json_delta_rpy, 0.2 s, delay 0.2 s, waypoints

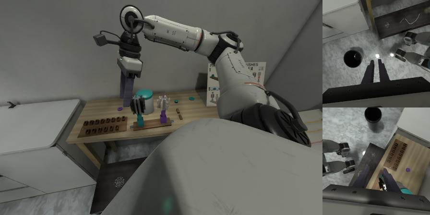R 437 -291 263, 14 26 -96, 88 -48 0, 51. L 441 268 268, 6 -8 -100, -81 -59 0, 15. Base. Head -57 40. Camera 117 -71 526, 42 -64 -65, -84 -55 0

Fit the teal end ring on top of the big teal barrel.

{"right": {"position": {"x": -21.1, "y": -102.5, "z": -15.7}, "rotation": {"roll": -1.1, "pitch": 0.7, "yaw": -36.6}, "grip": 0.42}, "left": {"position": {"x": -0.2, "y": 0.1, "z": 0.2}}}
